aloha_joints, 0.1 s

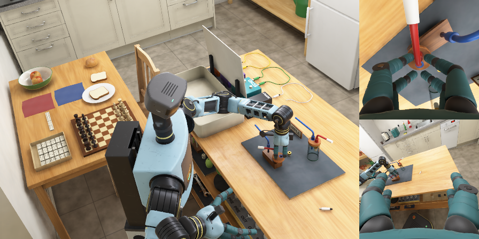R joints -15 57 83 134 -57 90 -74, 308 -321 452, 70 59 -40, 50 -80 -32, 112, tips 19 -66 131, 19 66 131, -19 66 131, -19 -66 131. L joints 44 52 -44 101 -115 101 120, 475 284 85, -1 0 -100, 10 99 0, 17, tips 18 16 129, 19 -17 130, -19 -11 127, -19 11 127. Torso joints 750. Base. Camera 353 -1015 1394, -18 75 -64, 98 12 -13
[0.771, 0.899, -0.766, 1.758, -2.005, 1.768, 2.090, 0.15, 0.018, 0.016, 0.129, 0.019, -0.017, 0.130, -0.019, -0.011, 0.127, -0.019, 0.011, 0.127, -0.270, 0.999, 1.441, 2.333, -0.992, 1.576, -1.293, 1.00, 0.019, -0.066, 0.131, 0.019, 0.066, 0.131, -0.019, 0.066, 0.131, -0.019, -0.066, 0.131, 0.750, 0.000, 0.000, 0.000]

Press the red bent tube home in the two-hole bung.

[0.805, 0.906, -0.746, 1.776, -1.973, 1.813, 2.094, 0.26, 0.018, 0.022, 0.130, 0.019, -0.022, 0.131, -0.019, -0.020, 0.131, -0.019, 0.020, 0.130, -0.270, 0.997, 1.441, 2.334, -0.992, 1.576, -1.294, 1.00, 0.019, -0.066, 0.131, 0.019, 0.066, 0.131, -0.019, 0.066, 0.131, -0.019, -0.066, 0.131, 0.750, 0.000, 0.000, 0.000]
